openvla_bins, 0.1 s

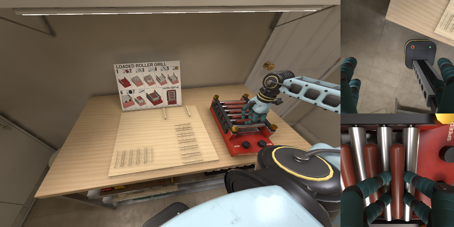R 399 32 577, 1 70 72, 7 72 -69, 14, tips 19 -15 131, 19 16 131, -19 15 131, -19 -15 131. L -440 105 137, 0 70 72, 88 -34 33, 112, tips 19 66 131, 19 -66 131, -19 -66 131, -19 66 131. Base. Head -28 46. Camera 559, 0 -70 -72

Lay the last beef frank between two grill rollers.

128 129 129 128 128 128 0 128 124 129 128 133 130 128 132 130 128 122 130 128 128 128 128 128 128 255 128 128 128 128 128 128 128 128 128 128 128 128 128 128 128 128 128
